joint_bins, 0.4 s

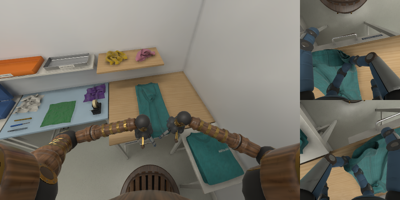R joints 75 51 -122 129 32 -85 27, 473 -174 864, 21 7 -97, 77 60 21, 1, tips 0 -10 176, 116 0 177, 0 11 174, -127 0 173. L joints 50 43 -115 126 31 -102 36, 425 47 871, 14 3 -99, -71 70 -8, 0, tips 0 11 174, 116 0 177, 0 -8 172, -116 0 177. Torso joints 462. Base. Head 0 52. Camera 110 -1 1699, 61 0 -79, 0 -100 0

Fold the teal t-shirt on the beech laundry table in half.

124 127 135 133 132 115 129 0 128 128 128 128 128 128 128 128 128 128 128 128 128 128 128 133 124 124 133 0 128 128 128 128 128 128 128 128 128 128 128 128 126 128 128 128 128 128
